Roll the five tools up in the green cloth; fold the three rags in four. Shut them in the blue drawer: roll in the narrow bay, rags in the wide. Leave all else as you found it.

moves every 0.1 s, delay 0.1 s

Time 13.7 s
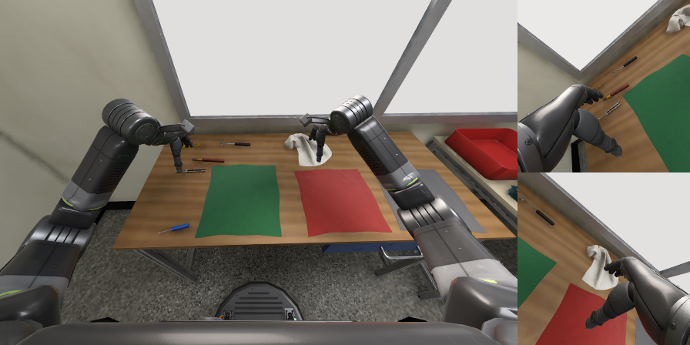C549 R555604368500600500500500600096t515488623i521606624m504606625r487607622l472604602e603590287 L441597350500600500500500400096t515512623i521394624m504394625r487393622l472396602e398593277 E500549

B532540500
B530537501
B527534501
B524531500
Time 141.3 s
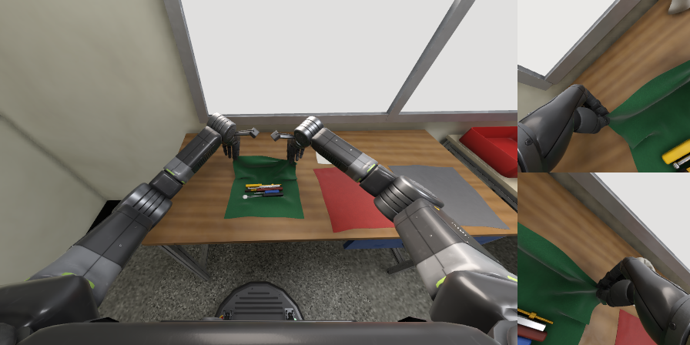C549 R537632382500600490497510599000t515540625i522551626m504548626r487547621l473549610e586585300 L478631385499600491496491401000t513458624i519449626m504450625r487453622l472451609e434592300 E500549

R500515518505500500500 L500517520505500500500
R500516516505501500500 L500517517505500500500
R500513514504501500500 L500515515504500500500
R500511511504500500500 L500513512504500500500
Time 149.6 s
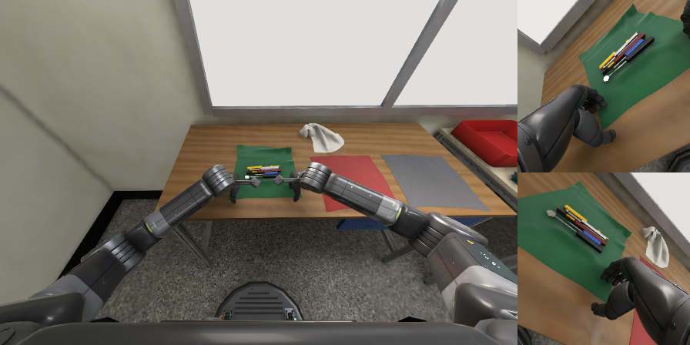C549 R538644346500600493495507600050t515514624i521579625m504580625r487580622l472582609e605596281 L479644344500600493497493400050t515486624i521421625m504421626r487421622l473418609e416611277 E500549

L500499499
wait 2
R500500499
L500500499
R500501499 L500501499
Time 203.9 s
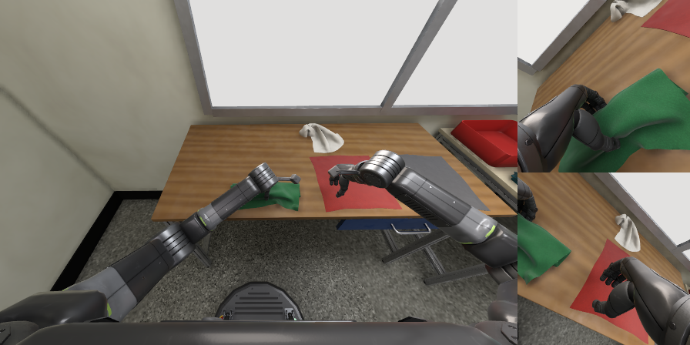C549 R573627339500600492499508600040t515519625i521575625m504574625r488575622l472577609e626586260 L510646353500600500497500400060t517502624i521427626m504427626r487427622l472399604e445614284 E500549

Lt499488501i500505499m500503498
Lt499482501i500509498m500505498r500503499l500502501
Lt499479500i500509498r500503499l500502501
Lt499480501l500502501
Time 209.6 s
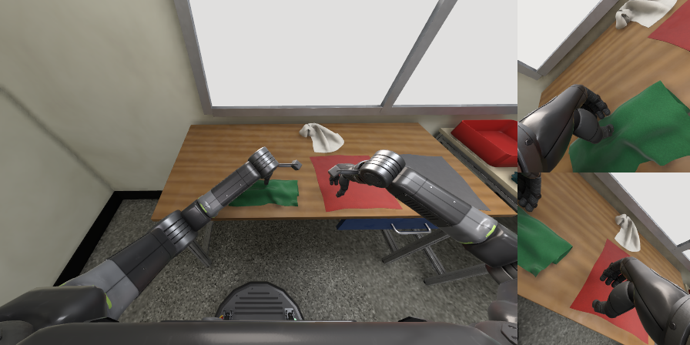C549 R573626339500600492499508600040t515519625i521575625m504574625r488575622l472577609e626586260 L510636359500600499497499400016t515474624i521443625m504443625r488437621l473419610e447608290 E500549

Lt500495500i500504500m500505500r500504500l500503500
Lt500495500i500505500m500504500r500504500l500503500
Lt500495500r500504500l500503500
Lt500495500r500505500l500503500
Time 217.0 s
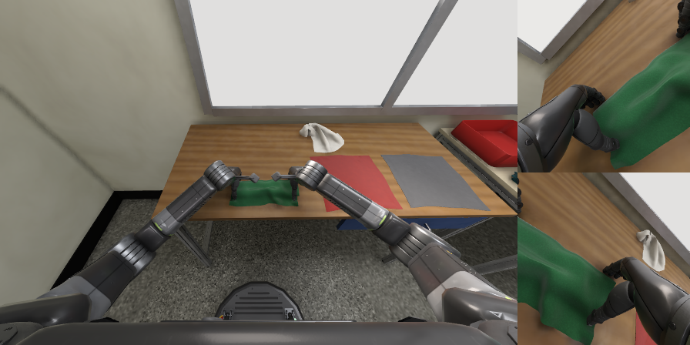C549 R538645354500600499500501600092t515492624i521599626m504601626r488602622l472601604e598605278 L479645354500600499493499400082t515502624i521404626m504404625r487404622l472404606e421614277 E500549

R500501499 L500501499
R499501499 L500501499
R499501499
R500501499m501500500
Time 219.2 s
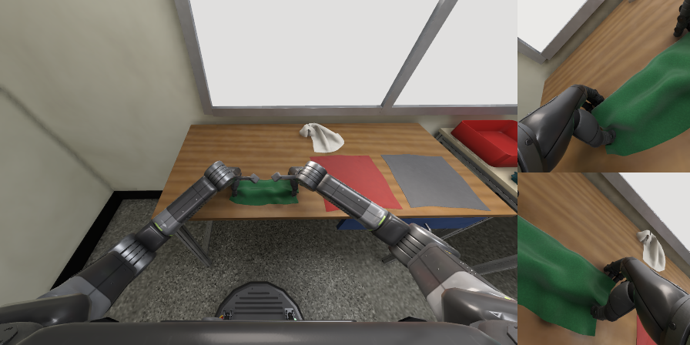C549 R538646355500600500500500600071t514509624i521604625m504586625r488586622l472582609e598605278 L479646354500600499493500400050t515485624i521421626m504420625r488424622l472434609e421614277 E500549

Rm500495500r500495500l500495500 Lt500495500i500506500m500505500r500505500l501505500
Rt501504500m500495500r500495500l500496500 Lt500495500m500505500r500505500l501505500
R500501499t500504500m500495500r500495500l500495500 Lt500495500i500506500m500505500r500505500l500505500
Rt500505500m500495500r500495500l500495500 Lt500495500i500506500m500505500r500505500l500505500
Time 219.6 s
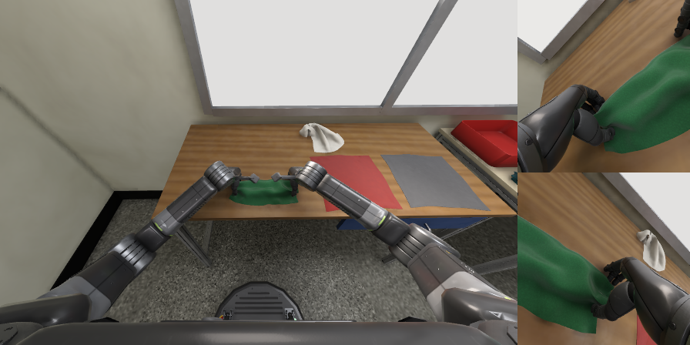C549 R538646355500600500500500600065t515511624i521604625m504580625r488579622l472576609e598605279 L479646354500600500493500400040t515481625i521426626m504426625r488431622l473441609e421614277 E500549

Rm500495500r500495500l500495500 Lt500494500i500507500m500505500r500505500l500505500
Rt500504500m500495500r500494500l500495500 Lt500494500i500507500m500505500r500505500l500505500
Rt500504500m500495500r500494500l500495500 Lt500493500i500508500m500505500r500505500l500505500
Rt501504500m500495500r500494500l501495500 Lt500493500i500508500m500506500r500505500l500505500
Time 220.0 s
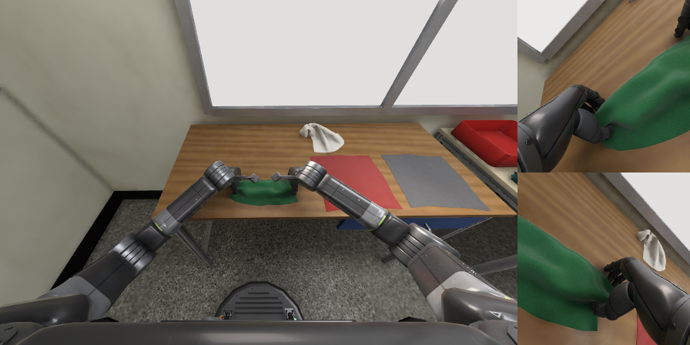C549 R537646355500600500500500600060t514514624i521604625m504575625r488573622l472570609e598605279 L479646354500600500493500400031t515477625i521431626m504431626r488437622l472446609e421614277 E500549

Rt501504500m500495500r500494500l501494500 Lt500493500i500509499m500506500r500505500
Rt501504500m500495500r500494500l500494500 Lt500493500i500510499m500506500r500505500
Rt500504500m500495500r500494500l500495500 L500501499t500492499i500509499m500506499r500505500
Rt500504500m500495500r500494500l500495500 Lt501491499i500507499m500506499r500506500
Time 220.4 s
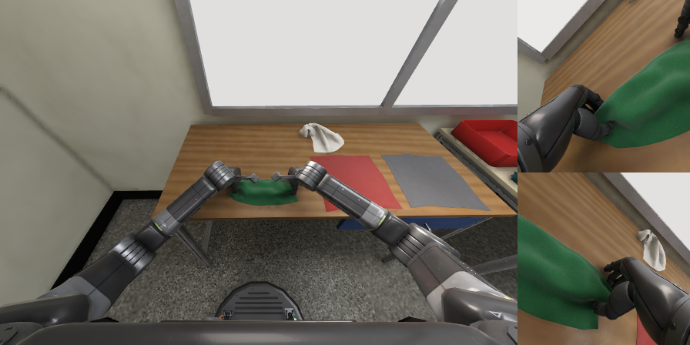C549 R537646355500600499500501600054t515517624i521604625m504568625r488564622l472562609e598605279 L479646354500600499493499400015t514470625i521441626m504439626r488444622l472451609e421614277 E500549

Rt500504500m500495500r500494500l500494500 Lt501492499i500507499m500506499r500506500
Rt500505500m500495500r500494500l500494500 Lt501493499i500506499m500505500r500506500
Rm500495500r500494500l500494500 Lt501498499i499506499m500505500r500505500
Rt501505500m500495500r500494499l500494500 Li499507499m500505500
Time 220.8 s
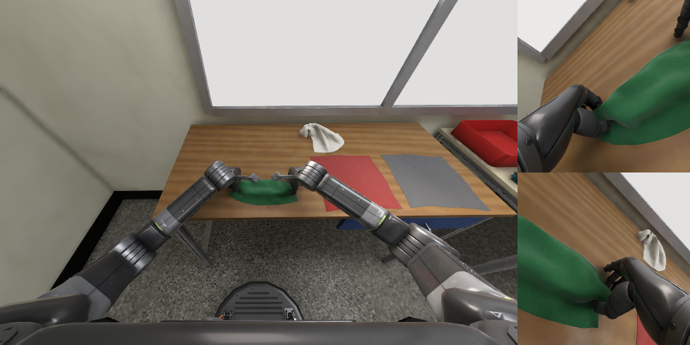C549 R537646355500600499500501600050t514518624i521604625m504563625r488558622l472556609e598605279 L479646354500600499493499400006t514465625i522446626m504444625r487450622l472451609e421614277 E500549

Rt501505500m500495500r500494499l500495500 Lm500506499
Rt500506500m500495500r500495500 Li500506498m500506499
Rt500506500m500494500r500496500 L499501499m500506499
Rt500506500m500494500r500496500 Lt501493499m500501499
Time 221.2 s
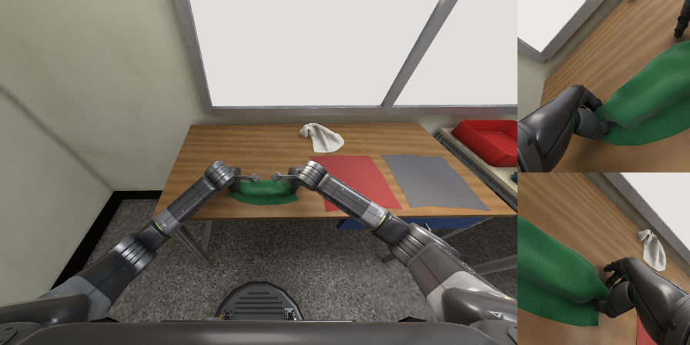C549 R537646355500600499500501600044t515522625i521604625m504557626r488550622l472550610e598605279 L479646354500600499493499400004t514468625i522449626m504449626r487453622l472451609e421614277 E500549

R501501500t500507500m500494500 Lt501488497i499506498m500502498
Rt501507500m500494500 Lt502484496i498508497m501503498
Rt501507500m500494500
R500501500t500507499m500496499 Li499508497
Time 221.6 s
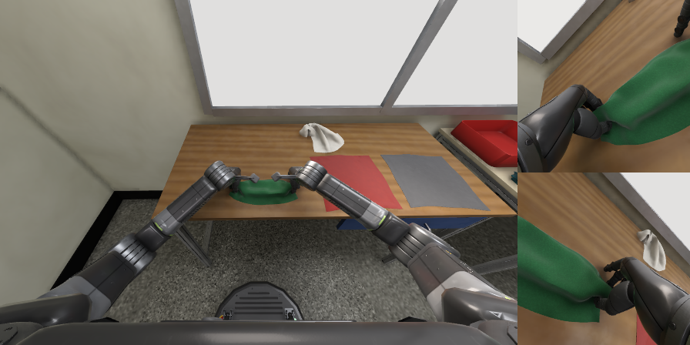C549 R538646355500600499500501600034t515527625i521604625m504550626r488547622l472549610e598605279 L479646354500600499493499400003t514467625i521449626m504448626r487453622l472451609e421614277 E500549

Rt500507499
Rt500507499
hold
Rt500505500 Li499509497
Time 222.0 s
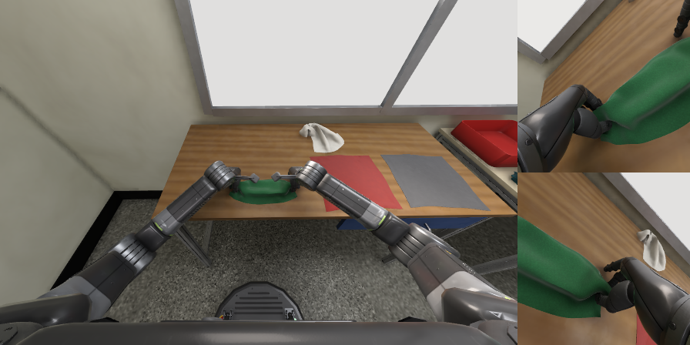C549 R537646355500600499500501600028t515533624i521604625m504547625r488547622l472549610e598605279 L479646354500600499493499400003t514466625i521449626m504448626r487453622l472451609e421614277 E500549

Rt500505500
Rt500505500
hold
Rt501506498i500498501m500497499r500523500l499516501
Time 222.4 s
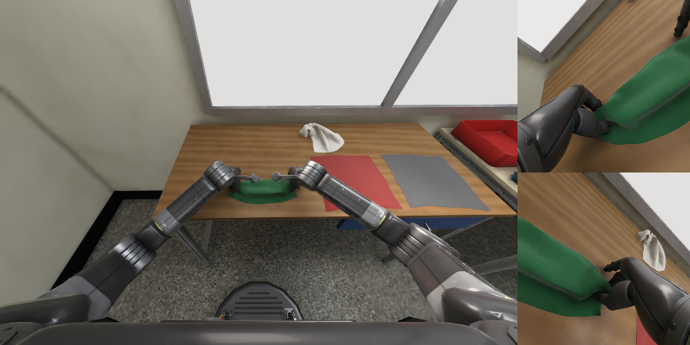C549 R537645355500600500500500600026t515535625i521604625m504548626r488547622l472549610e598605279 L479646354500600499493499400003t514467625i522450626m504448626r487453622l472451609e421614277 E500549

Rt501511496i500495501m501496498l501522500
Rt501513496i500494502m501495498r500518500l501519499
hold
hold
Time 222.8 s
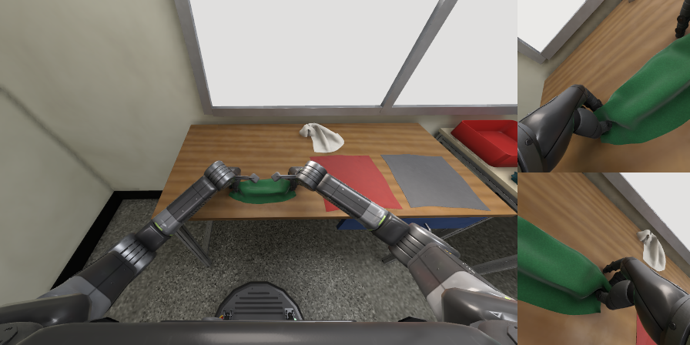C549 R537646355500600500500500600019t517539624i521598626m504548626r488569622l472570609e597605279 L479646354500600499493499400003t514467625i522450626m504448626r487453622l472451609e421614277 E500549

hold
hold
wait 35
Rt499511495i500498500m500494497 Lt502483494i499510496m500506497
Rt500518492i500494501m501493496 L499500499t503476491i498513494m500508496
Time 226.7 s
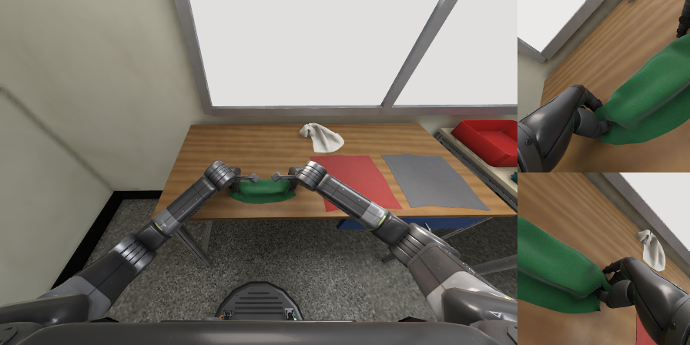C549 R538646355500600500500500600017t517540624i521597627m504548626r488569622l472571609e598605279 L479646354500600499493499400003t514467625i522450626m504448626r487453622l472451609e421614277 E500549

Rt500519491i500493501m501492496 L499499500t503473490i498514494
R501498500 L499498500i498515494
R501496499t498511495 L499495500
R501493500t497507497 L499493500m501509496
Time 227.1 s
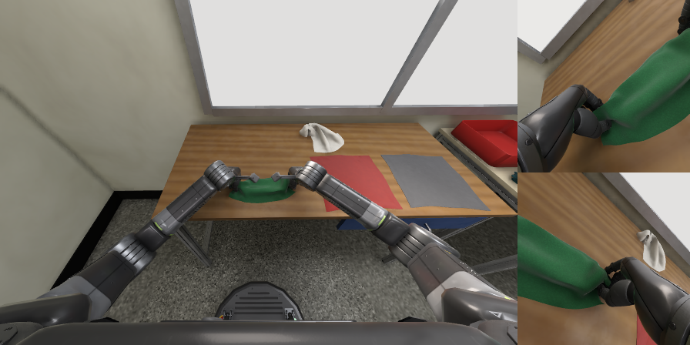C549 R538646355500600500500500600002t521552619i521592628m504546625r488569622l472571609e598605278 L479645354500600499493499400001t514465625i525450626m504447626r487453622l472451609e421614277 E500549

R500490500t497504498 L499491500i493512495
R500488501 L499489500t504473490
R501488502l500499500 L499487501m501510495
R501487503 L499486503i498515494
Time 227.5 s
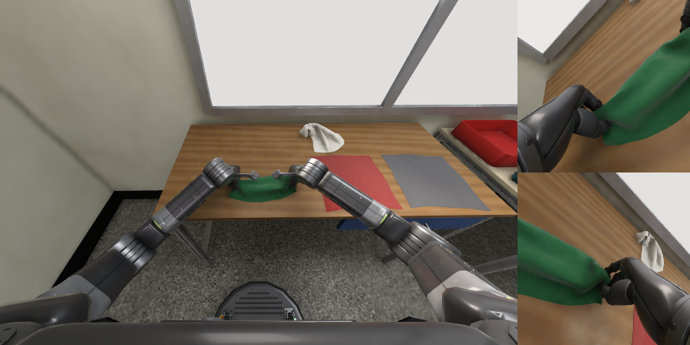C549 R538642355500600500500500600000t520555618i521590628m504543623r488569622l472571609e598604279 L479642354500600499493499400001t512465625i521450625m504447627r487453622l472451609e421613278 E500549

R501488505 L500487506t506474490
R500488507 L500488508
R500490509 L500490509i494512494m500511495
R500491510 L500491509i493511495
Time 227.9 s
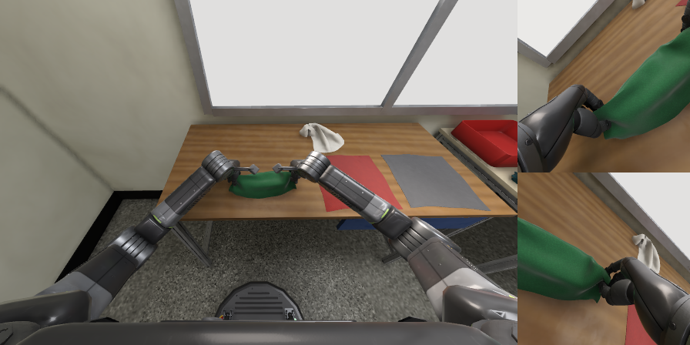C549 R538637358500600499500501600000t520555618i521590628m504543623r488569622l472571609e597602282 L479637357500600499493499400001t513465625i526453625m504447627r487453622l472451609e422611281 E500549

R501491510 L499491510
R501491510 L499492510i495514494
R500491510 L500492510t506474490
R500491510 L500491510i501516493
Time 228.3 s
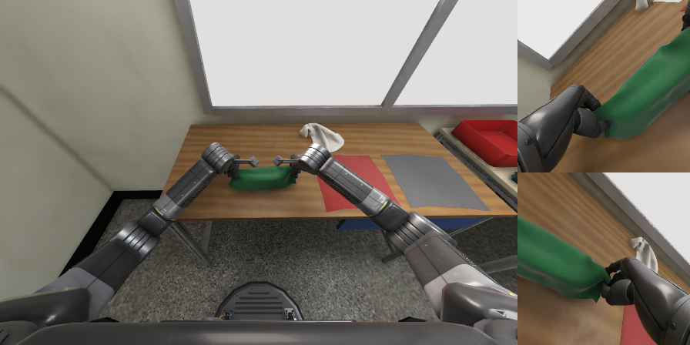C549 R539635362500600499500501600000t520555618i521590628m504543623r488569622l472571609e596600284 L479634361500600499493499400001t511465625i518449626m503447627r487453622l472451609e423609284 E500549

R500492510 L500492510
R500492510 L500492510
R500491510 L500492510
R500492510 L499491510t506472489
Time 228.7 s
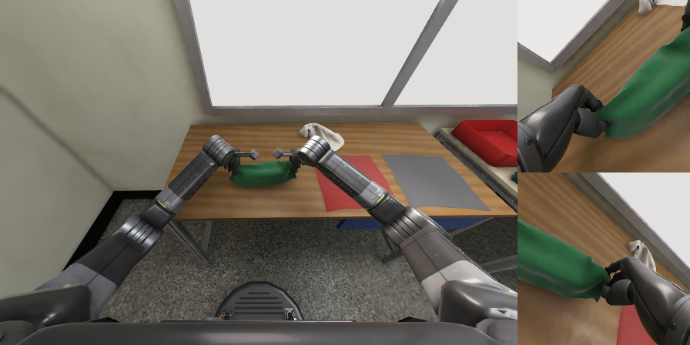C549 R539631367500600499500501600000t520555618i521590628m504543623r488569622l472571609e594598287 L479631366500600499493499400001t512466625i524453625m503447627r487453622l472451609e425607287 E500549

R500493509 L499492509
R501493507 L500493507
R501494506 L500494506
R500495505 L500495505
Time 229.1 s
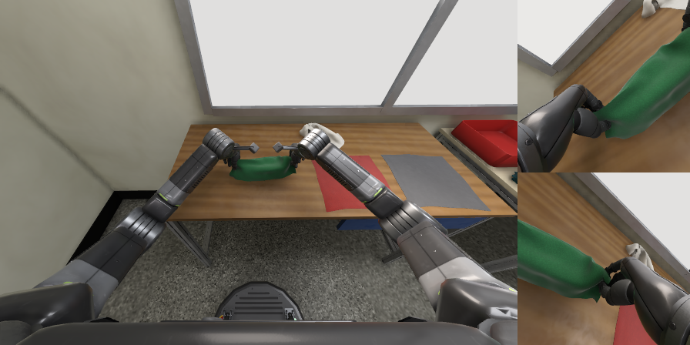C549 R539629371500600499500501600000t520555618i521590628m504543623r488569622l472571609e592597290 L479629370500600499493499400001t512466625i524453625m503447627r487453622l472451609e427604290 E500549

R500496503 L499496503
R500496502 L499497502
hold
L500498499
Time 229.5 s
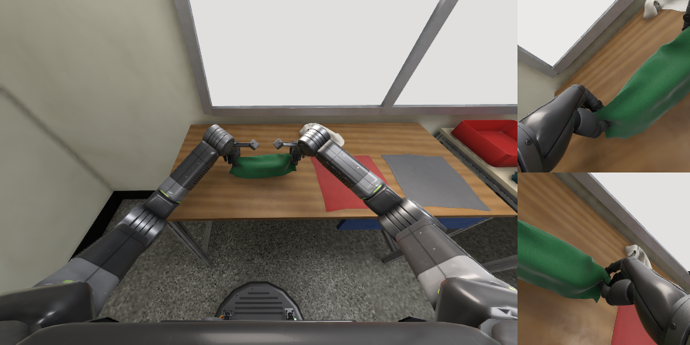C549 R539628373500600499500501600000t520555618i521590628m504543623r488569622l472571609e591596291 L479627372500600499493499400001t512466625i524453625m503447627r487453622l472451609e428603291 E500549

R500499499
hold
hold
hold
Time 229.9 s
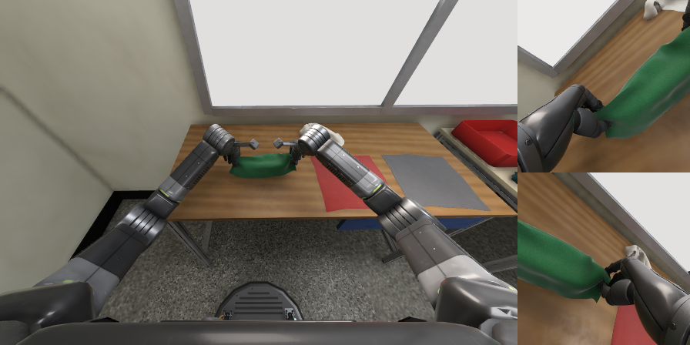C549 R539627373500600499500501600000t520555618i521590628m504543623r488569622l472571609e591596291 L479627372500600499493499400001t512466625i524453625m503447627r487453622l472451609e428603291 E500549

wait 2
R500499499502500500500 L499499499502500500500
R500499499504500500500 L499500499504500500500
R500500498507500500500 L499501498506500499500
R500501498509500500500 L500501498508500499500
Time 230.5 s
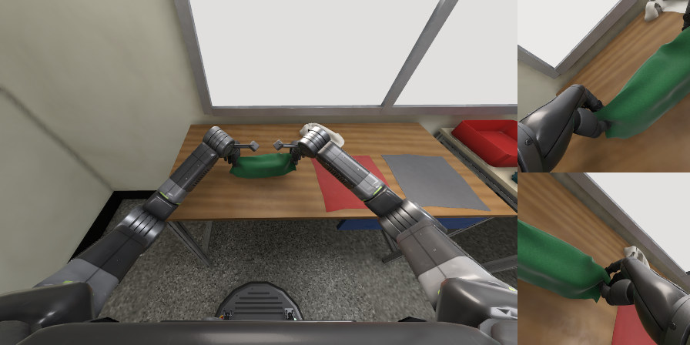C549 R539628373500600503500497600000t520555618i521590628m504543623r488569622l472571609e592596290 L479627372500600503493503400001t512466625i524453625m503447627r487453622l472451609e427604290 E500549

R500502498511500500500e508506490 L500501498511500499500
R500502498512500500500 L500502498513499499500
R500502498513500500500 L499503498513499499500
R500503498513500500500 L499503498513500499500
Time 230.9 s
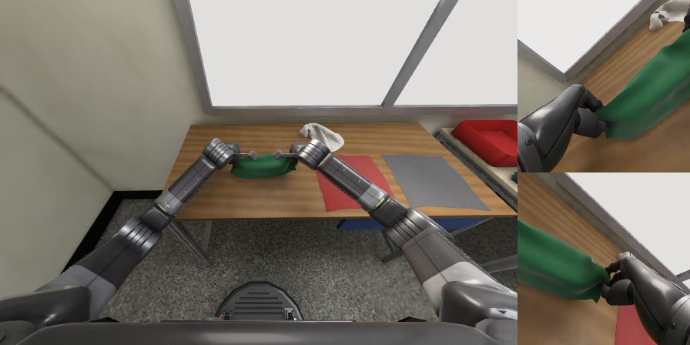C549 R539629373500598519499481598000t520555618i521590628m504543623r488569622l472571609e595599286 L479629373501598519494519402001t512466625i524453625m503447627r487453622l472451609e424608285 E500549

R500503498514500501500 L499503497514500499500e491509484
R500503497514500501500 L499503497514500499500
R500503497513500500500 L500503497514500499500
R500503497513500500500 L500503497513500499500
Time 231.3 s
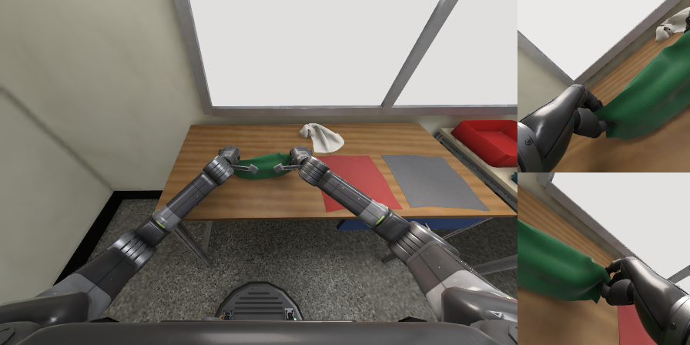C549 R539631373500592539499461592000t520555618i521590628m504543623r488569622l472571609e597604279 L479630373503592538495538408001t512466625i524453625m503447627r487453622l472451609e421612279 E500549

R499504496512500500500 L500504496512500499500
R500505495511500500500 L499505495511500500500
R500506493508500500500 L499507493508500500500
R500507490505500500500 L499507491505500499500
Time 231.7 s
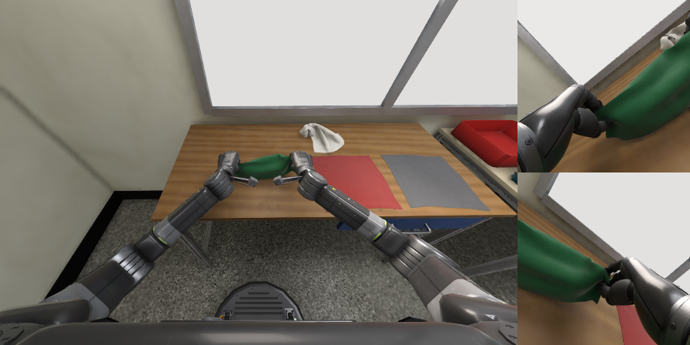C549 R539633373500585553499447585000t520555618i521590628m504543623r488569622l472571609e597609273 L479632372503585553495553415001t512466625i524453625m503447627r487453622l472451609e421617271 E500549

R499507489504500500500 L499507489504500499500
R499507489503500500500 L499506488503500500500
R499506488e503503492 L499506488
R500505489499500500500 L499506489499500500500
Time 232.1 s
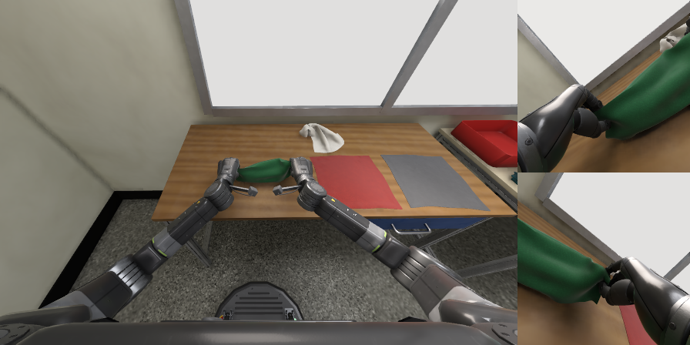C549 R539636369499582557499443582000t520555618i521590628m504543623r488569622l472571609e598613267 L479636368504582557495557418001t512466625i524453625m503447627r487453622l472451609e420620265 E500549

R500506489496500500500 L500505489497500500500
R500505489494500500500 L500504489495500500500
R499503488494500500500 L499504489494500501500
R499503488494500500500 L499504489493500501500
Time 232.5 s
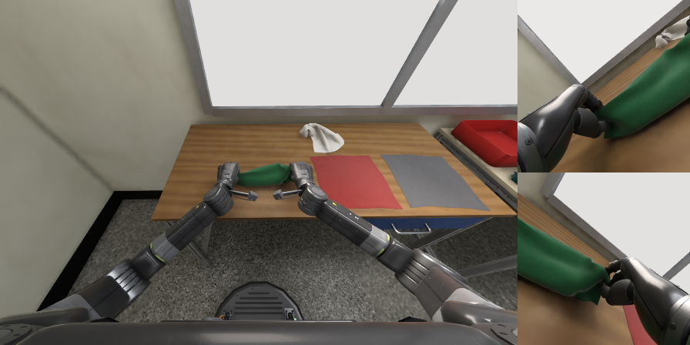C549 R539639363499586552499448586000t520555618i521590628m504543623r488569622l472571609e600612266 L479638363503586552495552415001t512466625i524453625m503447627r487453622l472451609e419621262 E500549

R500504489493500500500 L500503488493500500500
R500504489493501500500 L500503488493500500500e494497502
R499502490492500500500 L499504489492500501500
R499502491491500500500 L499503491491501501500
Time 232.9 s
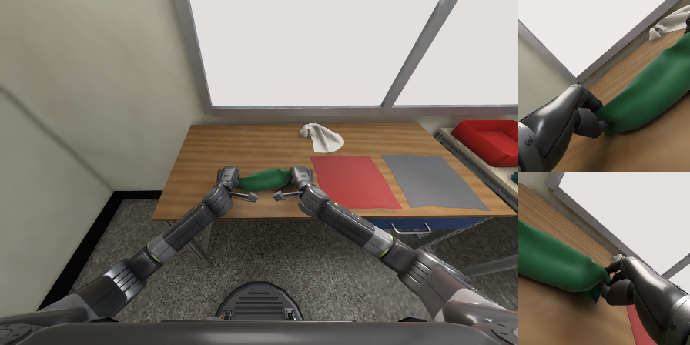C549 R538641359500590544499456590000t520555618i521590628m504543623r488569622l472571609e600612266 L478640358503590544495544410001t512466625i524453625m503447627r487453622l472451609e418621263 E500549

R500502493489500500500 L500503492489501500500
R500503493487500500500 L500502493487500501500
R500502493487500500500 L500502494486500501500
R499502493487500500500 L500502494487500501500
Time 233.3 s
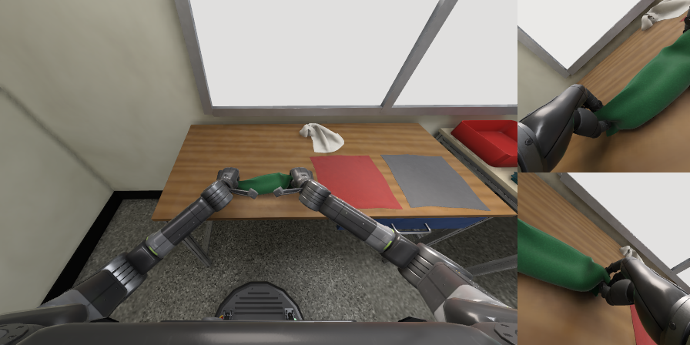C549 R538642355499596528499472596000t520555618i521590628m504542623r488569622l472571609e601610268 L479642355502596528494528404001t512466625i524453624m503447627r487453622l472451609e417619266 E500549

R499501495488500500500e499493512 L499502494489500501500i496512495
R500501496490500500500e499493510 L499502495490500501500
R500501496493500499500e499496506 L499501496492500500500
R499500496495500500500 L500500497495500500500
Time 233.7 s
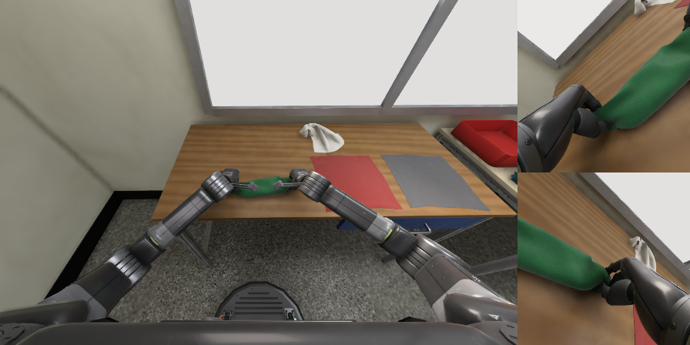C549 R538644352500599511499489599000t520555618i521590628m504542623r488569622l472571609e600607273 L478644352501599511494511401001t509465625i517451625m503447627r487453622l472451609e419617271 E500549

hold
hold
L499499499500500500500
hold
hold
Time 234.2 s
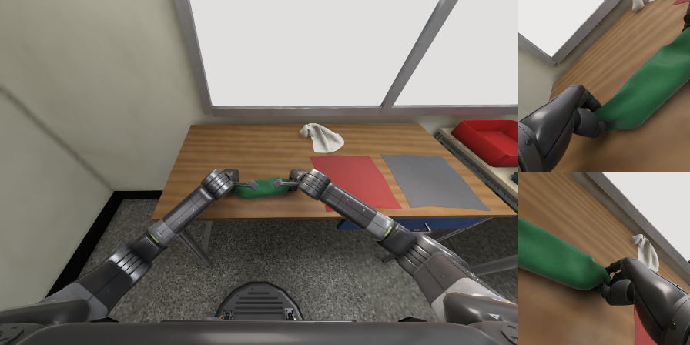C549 R538644352500600509499491600000t520556618i521590628m504542623r488569622l472571609e600607273 L478644351501600509494509401001t509465625i517451625m503447627r487453622l472451609e419617271 E500549

L500499499
hold
Rt496497501m500504501r500502500l500503501 Lt507479493i503509497m501506497r499495501l499496501
Rt495477506i500500499m499523504r500510500l500510501 Lt506500499i503492502m501487500r498478503l496481503
Rt495458508i500500498m499538504r500514501l500517500 Lt505523500i503467501m501469499r498462501l499467502
Rt498458506m500537502r500514500l501516499 Lt504531500i500466501m501466499r499467499l501467499
